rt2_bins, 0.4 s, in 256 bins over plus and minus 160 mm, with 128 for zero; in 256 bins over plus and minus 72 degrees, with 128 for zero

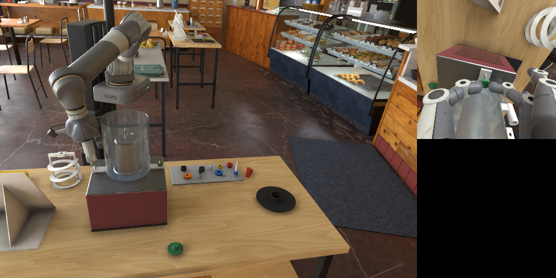R 250 -592 213, 11 11 -99, -58 81 2, 11, tips 0 -20 158, 30 95 176, 0 14 160, -30 94 176. Base. Camera 800 -1384 787, -16 87 -47, 97 21 6

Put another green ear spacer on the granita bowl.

0 129 128 126 128 128 128 255 128 128 128 128 128 128 128 128 128 128 128 128 128 128 128
